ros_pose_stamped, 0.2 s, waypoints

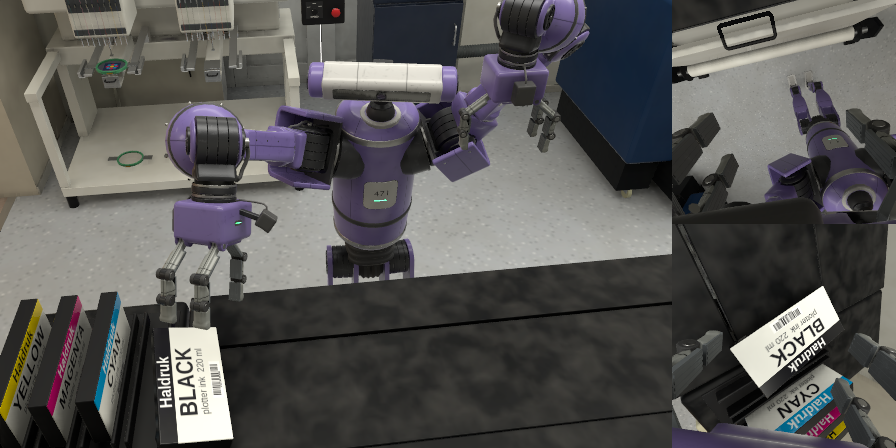R 674 -376 116, 50 -12 -86, 74 -45 49, 124. L 385 149 176, 0 0 -100, 0 -100 0, 128. Camera 1293 -263 788, -76 9 -64, 12 99 -1
right_pose: {position: {x: 0.6745, y: -0.3760, z: 0.1157}, orientation: {x: 0.829, y: 0.491, z: 0.192, w: 0.183}}
right_gripper: {position: 0.1241}
left_pose: {position: {x: 0.3847, y: 0.1492, z: 0.1763}, orientation: {x: 1.000, y: 0.000, z: 0.000, w: 0.000}}
left_gripper: {position: 0.1280}

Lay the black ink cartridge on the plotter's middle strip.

right_pose: {position: {x: 0.6712, y: -0.3901, z: 0.1057}, orientation: {x: 0.917, y: 0.321, z: 0.177, w: 0.159}}
left_pose: {position: {x: 0.3852, y: 0.1496, z: 0.1760}, orientation: {x: 1.000, y: 0.000, z: 0.000, w: 0.000}}
